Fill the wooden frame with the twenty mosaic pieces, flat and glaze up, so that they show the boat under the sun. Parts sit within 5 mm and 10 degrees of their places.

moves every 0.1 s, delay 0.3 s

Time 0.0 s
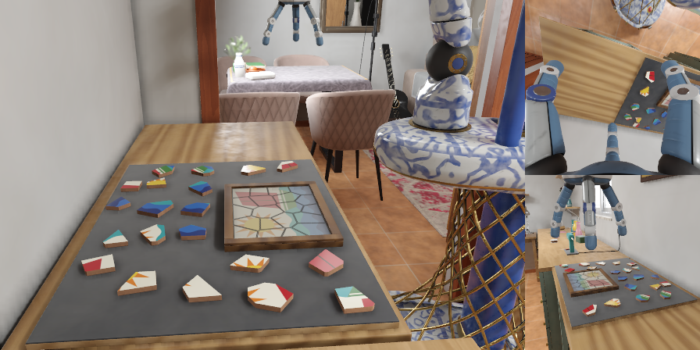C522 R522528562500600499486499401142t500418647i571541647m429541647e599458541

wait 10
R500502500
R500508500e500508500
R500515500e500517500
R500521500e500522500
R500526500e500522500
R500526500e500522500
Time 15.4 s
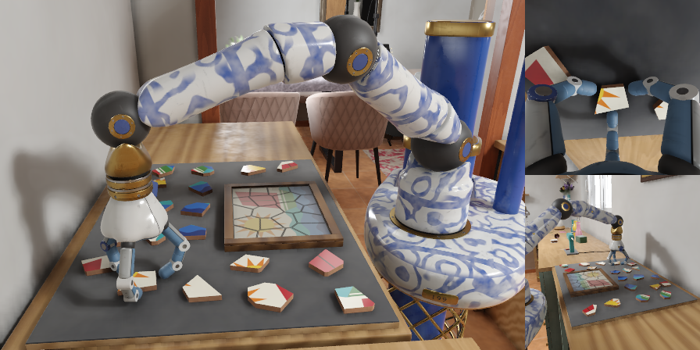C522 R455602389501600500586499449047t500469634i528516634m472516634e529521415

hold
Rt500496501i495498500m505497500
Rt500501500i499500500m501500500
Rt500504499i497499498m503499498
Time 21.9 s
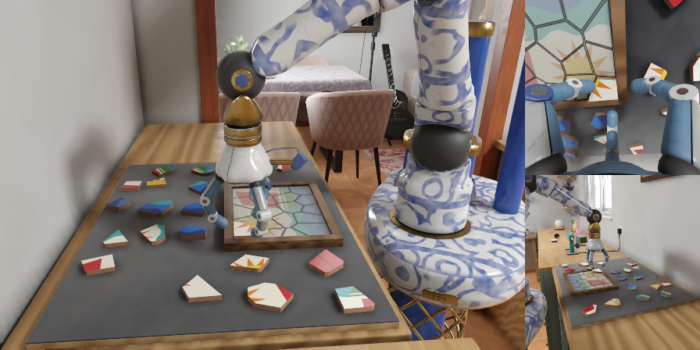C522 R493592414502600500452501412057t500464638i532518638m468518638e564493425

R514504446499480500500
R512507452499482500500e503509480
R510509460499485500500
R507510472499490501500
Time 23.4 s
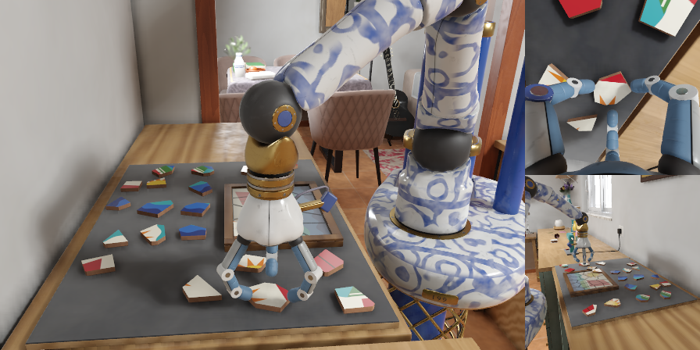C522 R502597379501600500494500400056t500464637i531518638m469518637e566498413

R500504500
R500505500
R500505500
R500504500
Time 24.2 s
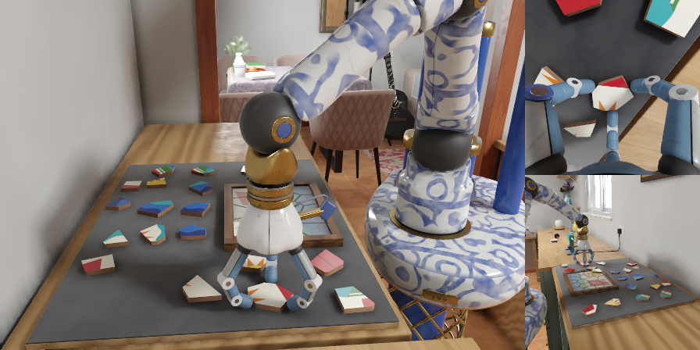C522 R502601379501600500495500400056t500464637i531518638m469518637e565499412

hold
Rt500503496i496497495m504498495
Rt500504495
Ri496497496m504498496
R500500500t500501501i499500501m501500501
Rt500500503i497499500m503498500
Rt500501503i496498500m504497500
Rt500503500i495497497m505497497
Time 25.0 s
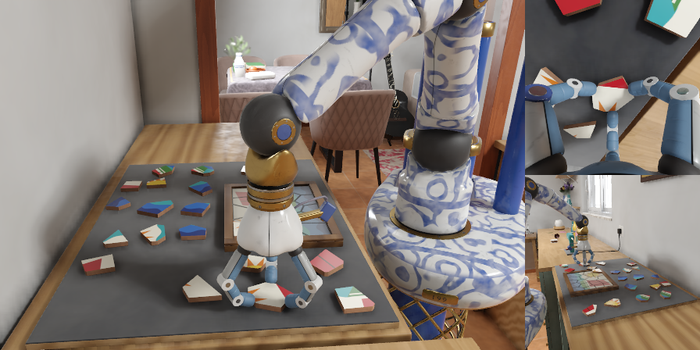C522 R502601379501600500495500400049t500467633i528516634m472516633e565499412

Rt500504498
hold
hold
Ri497498499
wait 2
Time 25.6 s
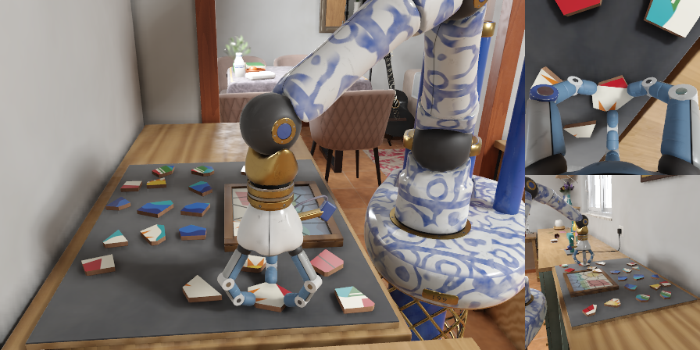C522 R502601379501600500495500400047t500467635i527515633m473516633e565499412

hold
R500498500
R500493500
R500487502
R500482505500498500500
R500483516500492500500t500504498i495498498m505496498
R500488532500485500500t500505498i495497498m505495498
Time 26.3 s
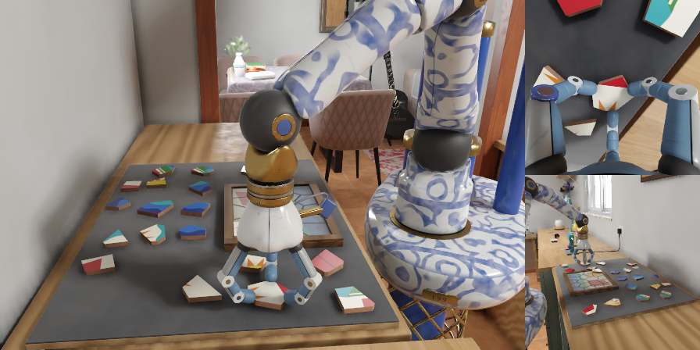C522 R502598379501600500495500400047t500468635i527515633m473516633e565498413

R500494549501479500500i494497498m506495498
R500497560501474500500m506495497
R500499566500470500500
R500499569500469499500t500506497
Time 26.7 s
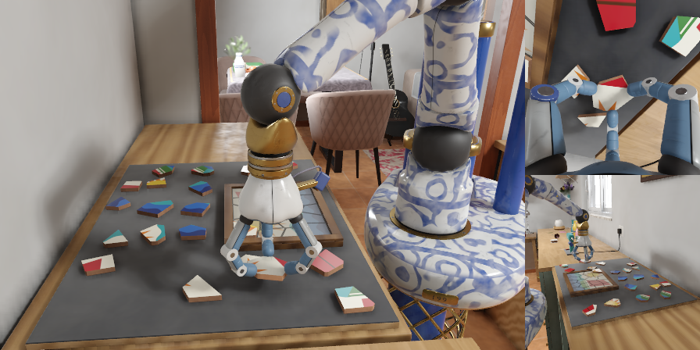C522 R502593389501600499511499401047t500468635i527515633m473516633e567494419

R500500569501469499500
R500501567502470500500
R500502559502473500500
R500503549501478500500
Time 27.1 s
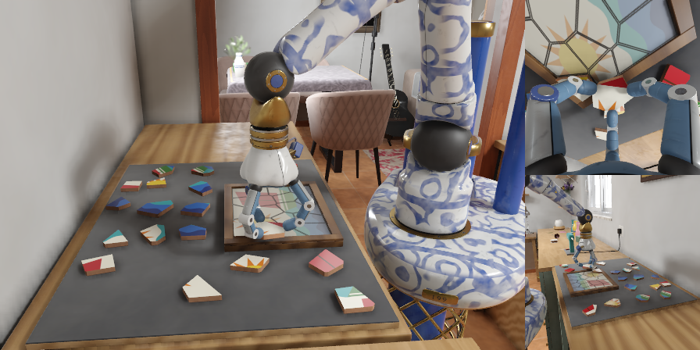C522 R503593421501600499556498417047t500468635i526515633m473515633e569488439

R500504534501485500500
R500503519501492500500
R499502508501497500500
R499501503501499500500
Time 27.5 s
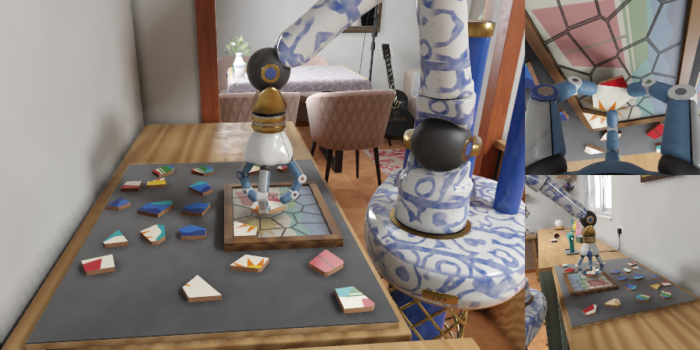C522 R503594442501600499580499440047t500468635i526516633m473515633e570486445

hold
hold
hold
hold
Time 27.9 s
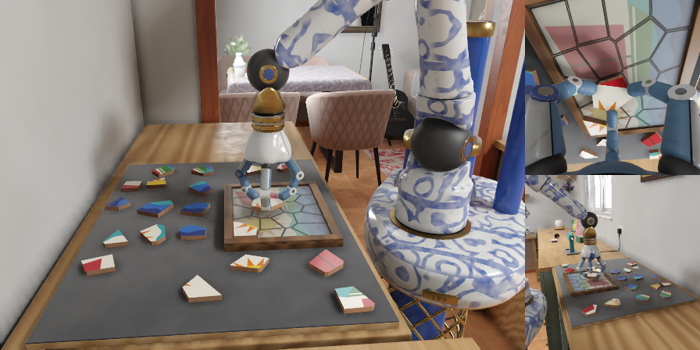C522 R503595444501600500582499443047t500468635i526516633m473515633e569487446

R500500499
R500501498500499501500
R500502498i496496498m506495497
R500503498
R500504499
R500505500
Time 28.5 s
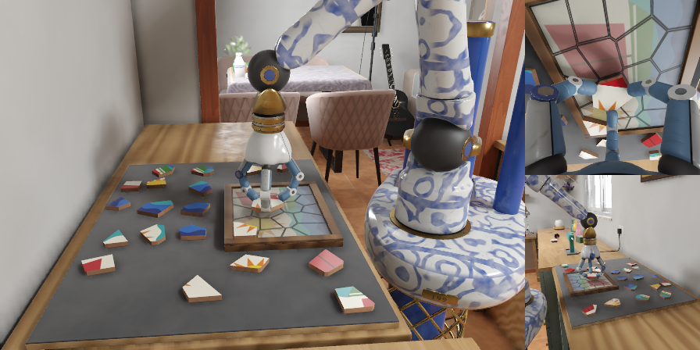C522 R503596443500600500582500443047t500468635i526515633m473515633e569487445

R500504500
R500502500
hold
hold
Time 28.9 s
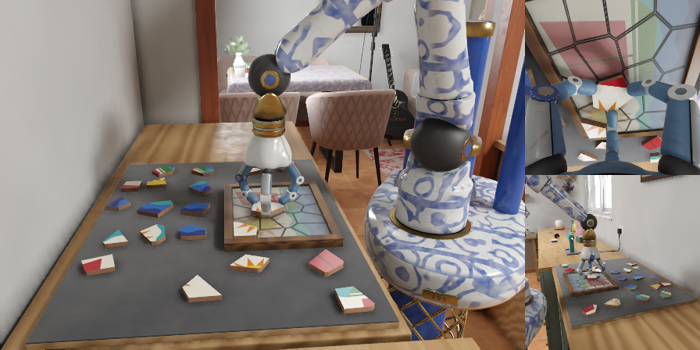C522 R503598443500600500582500443047t500468635i527515633m473515633e568487444

R500499500t500504498i497498499m504497498
R500497500t500501500i499500500m501499500
R500496500t500499501i501500500m499500501
R500495500t500498503i502501500m498501503
R500493500m498501503
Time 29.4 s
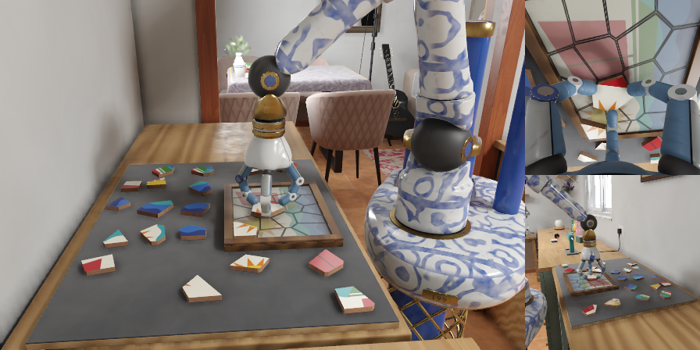C522 R503597443500600500582500443047t500468635i527515633m473516633e568487445

R498492501t500498501i504503503m498502502
R490491505500502500500i503502503
R480491510500506500500
R465494517500510500500e474509482
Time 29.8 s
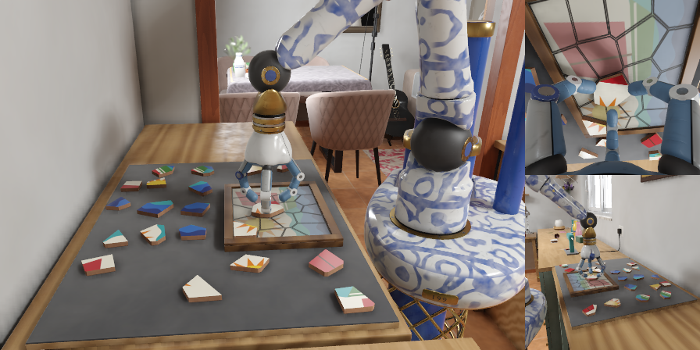C522 R503595443500600500582500443051t500466637i528516634m471516636e569487446

R451498523500513501500m499500500
R443500526501515502500
R440500529500517502500
R440501529500517502500
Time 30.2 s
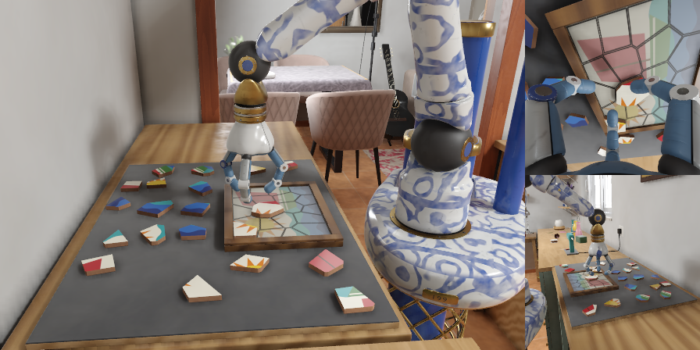C522 R489592450500600500574500433054t500465637i531518636m470518636e559490440

R440501529500517503500
R440501529500517503500
R440501529499517503500
R441503528499517503500e453546519
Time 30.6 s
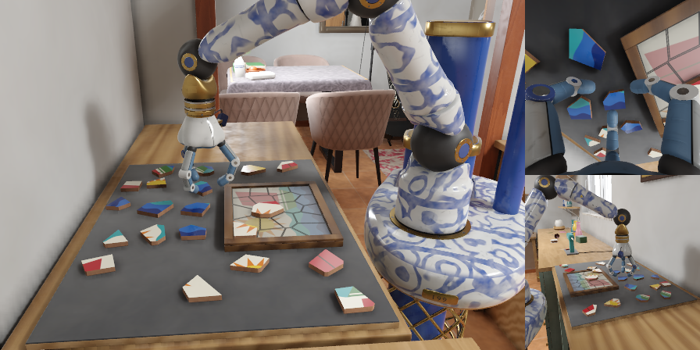C522 R463592462499600501556501417055t500465637i531518636m469517636e537503437

R443506527499516503500e456551525
R452509522500513503500
R463511518499510503500
R477510511499507502500
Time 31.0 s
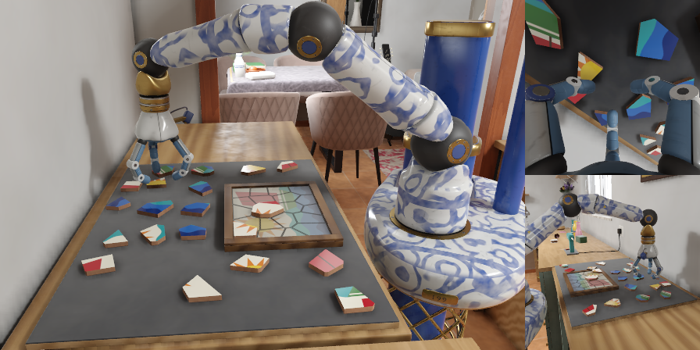C522 R438593474497600501534502406055t500465637i531518636m469517636e516522446

R488507506
R495503502
R498501501500501501500
R500500500500501501500
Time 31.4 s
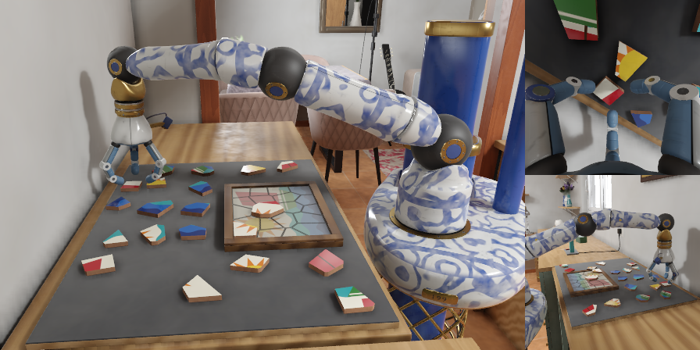C522 R428597479496600501524502403055t500465637i531518636m469517636e508537455

R500499500
hold
hold
hold
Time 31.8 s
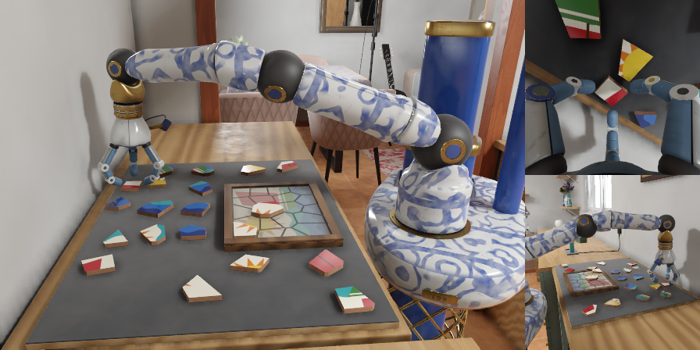C522 R427597479495600501524502403055t500465637i531518636m469517636e508537455

hold
R500501500t500501499i498499499m502499499
R498502499t500504498i494497498m505497498
R497503499t500501499i498499499m502499499
R497504499i500500499m500500499
R497504499t500498500
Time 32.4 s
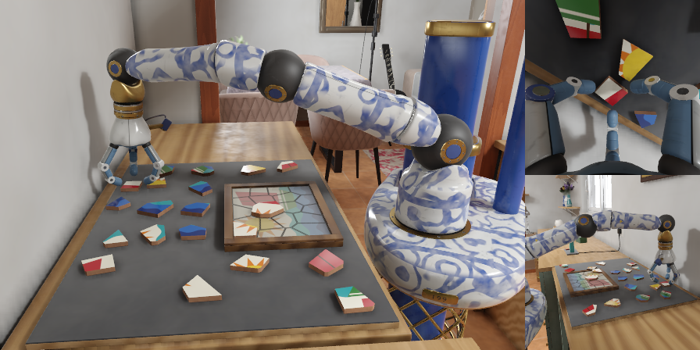C522 R427597479495600501524502403051t500466636i529517636m471517636e508537455

R497504499
R498503500m499501500
R499503500
R499504499
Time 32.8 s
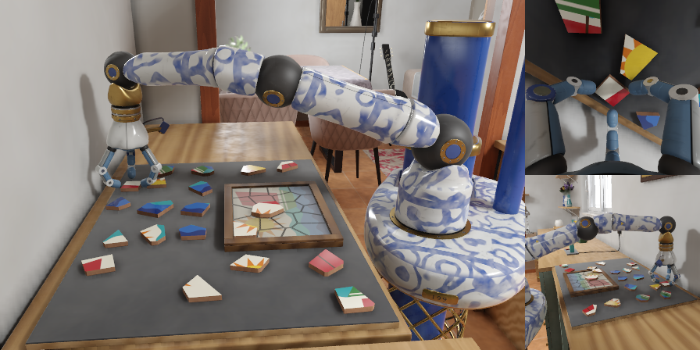C522 R425599479495600501524502403051t500466635i529517635m471516635e507540456

R499504499
R500503500
hold
hold
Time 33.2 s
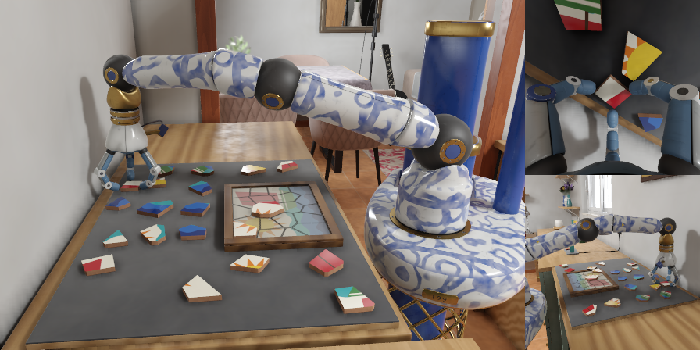C522 R425601479495600501524502403052t500466635i529517635m471517635e507541457

hold
Rt500506497i496497498m504497498
hold
R500500500m504498498
Ri497499499m503499499
Ri499500499m505498499
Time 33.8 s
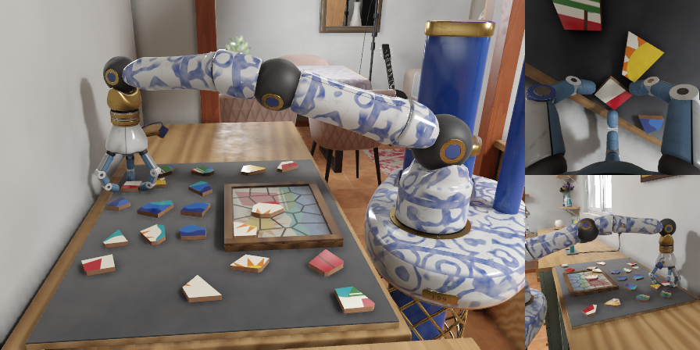C522 R425601479495600501524502403051t500466635i529517635m471517635e507541456

Rm501500499
Rt500497501i498499499m501500499
Rt500499500i495497498m503498498
Rt500501500i494497498m505497498
hold
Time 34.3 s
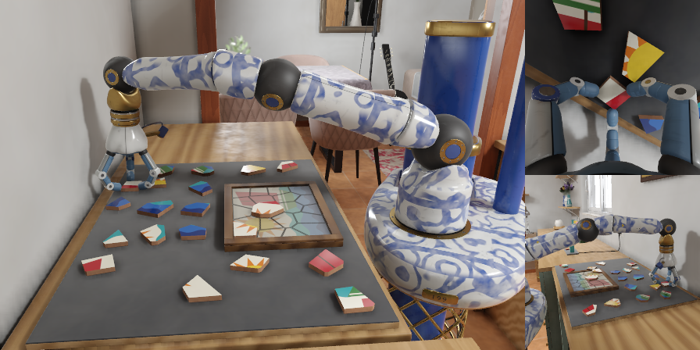C522 R425601479495600501524502403043t500471632i526515633m475514633e507541456

Rt500502499i494498497m506497497
Rt500503499i493497497m507497497
Ri492497497m508497497
Ri492497496m509496496
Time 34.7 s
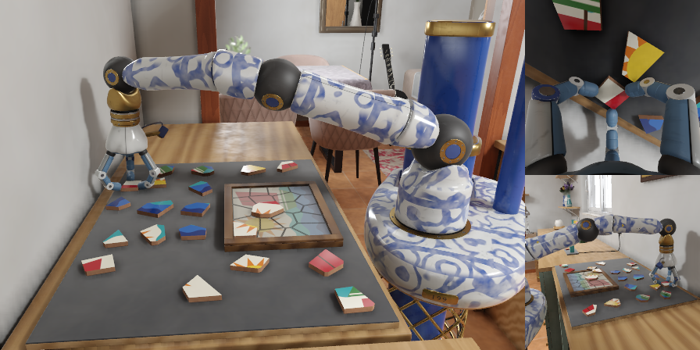C522 R425601479495600501524502403042t500470633i525513633m474513632e507541456

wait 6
R500498500
R500493500
R502487500t500504498m509497496
R505482499
R514483497
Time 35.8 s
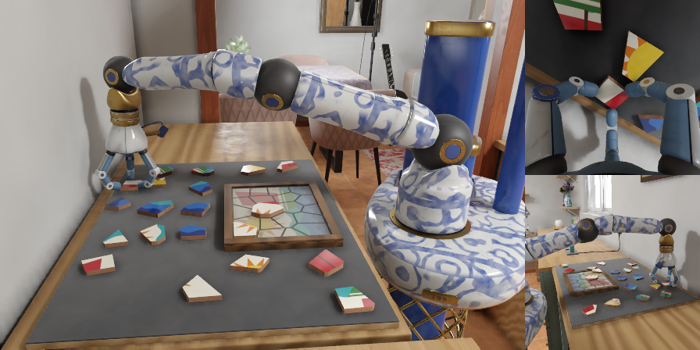C522 R425600479495600501524502403042t500470633i525513632m474513632e507541457

R529488495
R544493493501499500500
R556496490e540445466
R563498489500499499500e544451472
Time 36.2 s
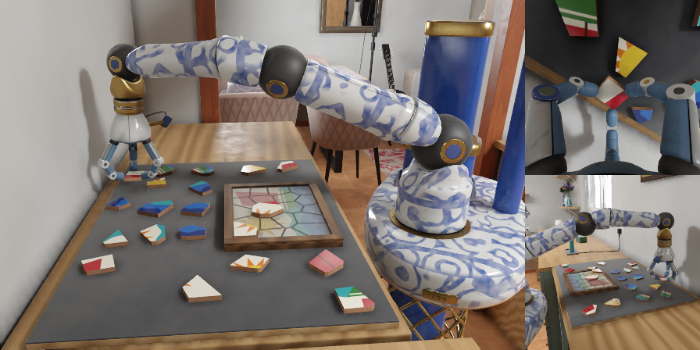C522 R431594478494600500524502403042t500470633i525513632m475514632e512529451

R565498489500499499500e546456480
R564499490
R563499490501499498500
R562499490
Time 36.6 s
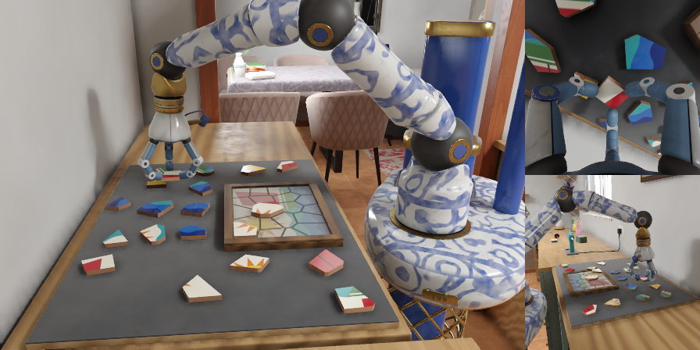C522 R456593473493600500525502403042t500470633i525513632m475514632e531507439

R561500490501499498500
R555502491
R544503492500499499500
R530503495
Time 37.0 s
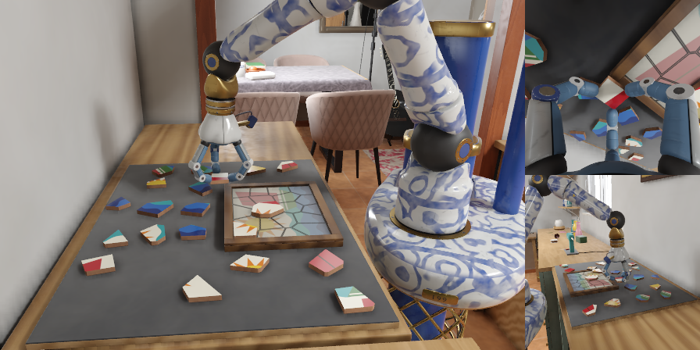C522 R480593469494600501526502403042t500470633i525513632m475514632e547496439

R517502498
R507501499
Ri491499497m508495496
R500500500500500499500
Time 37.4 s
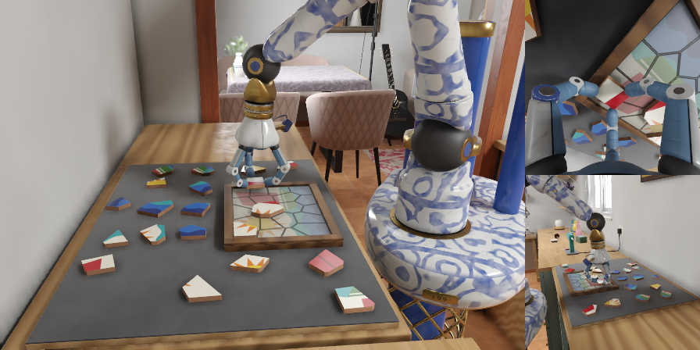C522 R497595466494600501527502404042t500470633i525513632m475514632e565488445

hold
hold
hold
R500500500500501500500
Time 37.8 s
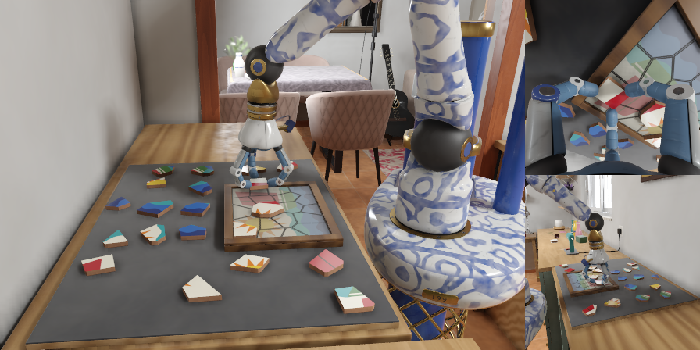C522 R497595466495600501527502404042t500470633i525513632m474514633e565488445

R501501499500503500500
R501502499500503500500
R501504499500502500500
R500505499
R500505500
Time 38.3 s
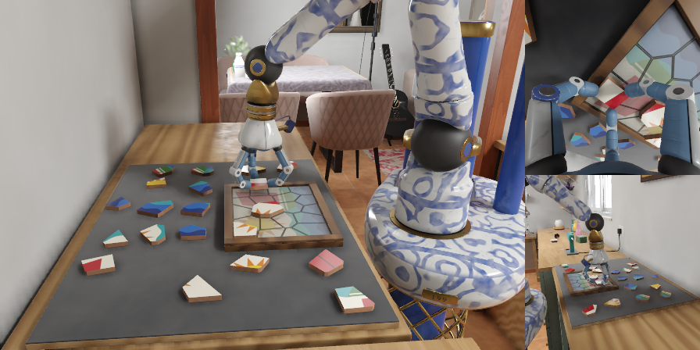C522 R498596466495600501525502403042t500470633i525513632m474514633e565488445

R500505500
hold
R500501500
hold
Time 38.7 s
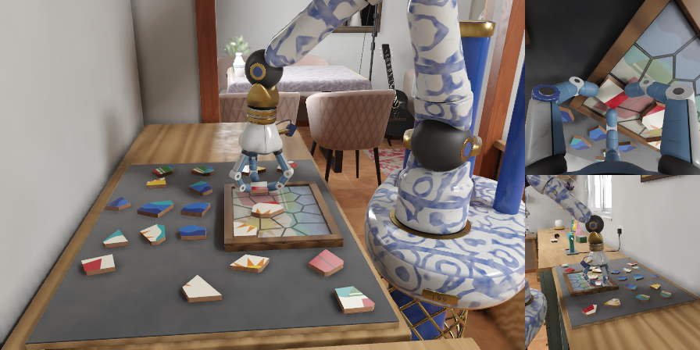C522 R498598466495600501523502403042t500470633i524513632m474514633e563488444

Rt500503499m510496495
Rt500502499i494499497m507497496
Rt500501500i498500499m503499499
Rt500499500i501500500m499500500
Rt500498500i501501500m499501500
Rt500497500i502501500m498501500
Ri503502500m498502500
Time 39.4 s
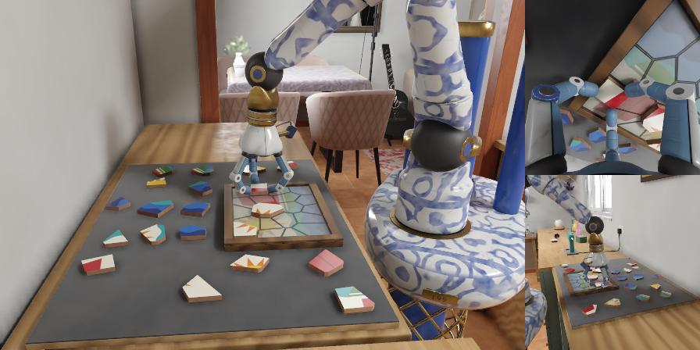C522 R498598466495600501523502403042t500470633i525513632m474514633e563488444

Rt500499500
R500499500
R500497500m500501500
R500494500i500501500
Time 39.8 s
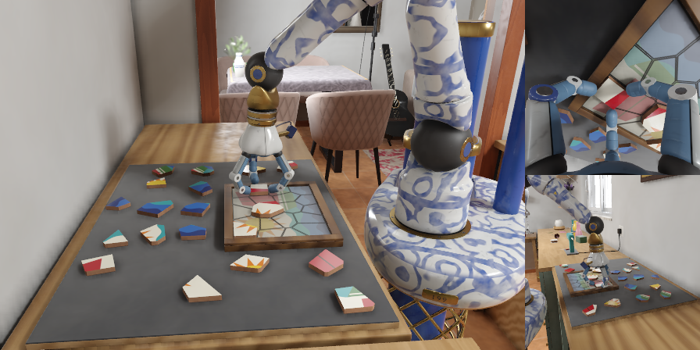C522 R498598466495600501523502403048t500467633i527515632m472515633e563488444

R500492502500502501500
R499490510500507500500
R497490520499513499500e495501498
R494494536499522499500e482506494
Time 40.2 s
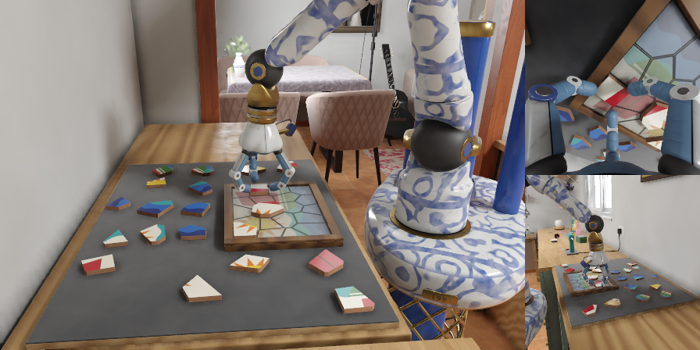C522 R498596466495600501522502403048t500468633i528516632m472516633e565488445

R493499549499530498500
R493503557499534498500
R493506558499535498500
R494509549499531498500
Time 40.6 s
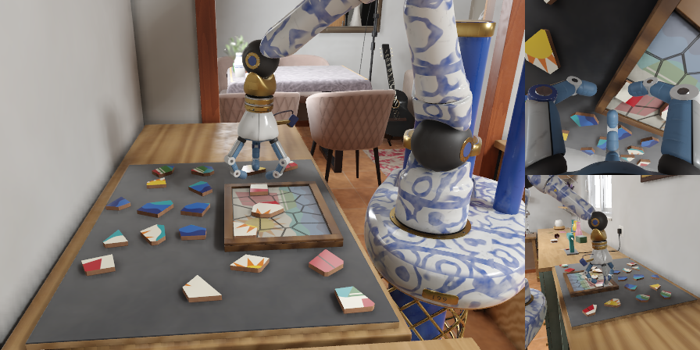C522 R496594480497600500492500400048t500468633i528516632m472516633e558490443

R495511538500524498500
R497509523501514499500
R498507511501507500500
R499504504
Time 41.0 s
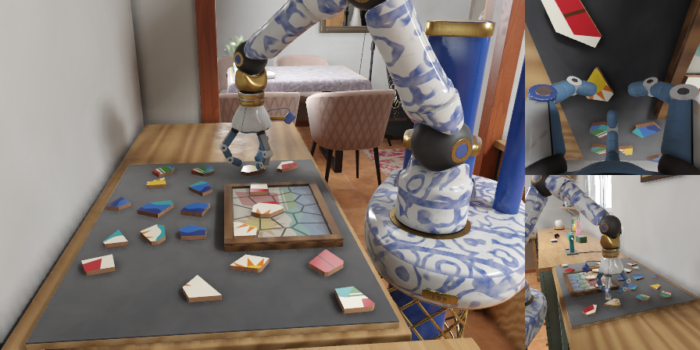C522 R493597501501600499450500414048t500468633i528516632m472516633e541498446

R500501501500501500500
hold
hold
R500500500
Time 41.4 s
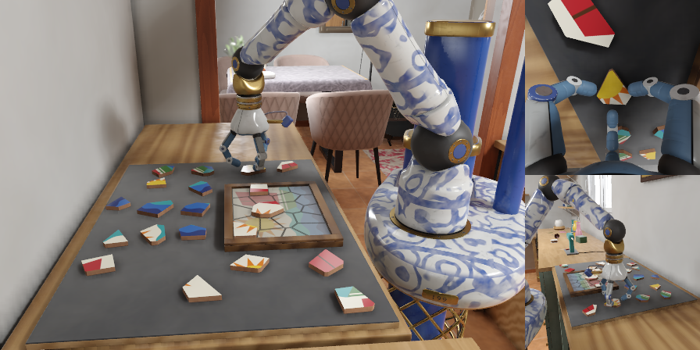C522 R493599504501600499444500417048t500468633i528516632m472516633e538500447

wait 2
R500501499t500501500i498499499m502499499
R500503499t500504499i495497498m505497498
R499504499500499500500t500501500i499499499m501499499
R499505500i501500501m499500501
R500505500m498501501
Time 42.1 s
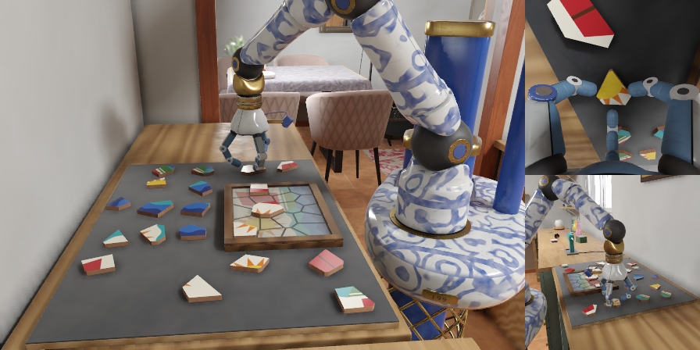C522 R493599503501600500444500417045t500469633i526515632m474515632e538500447

hold
R500501500
R500501500
hold
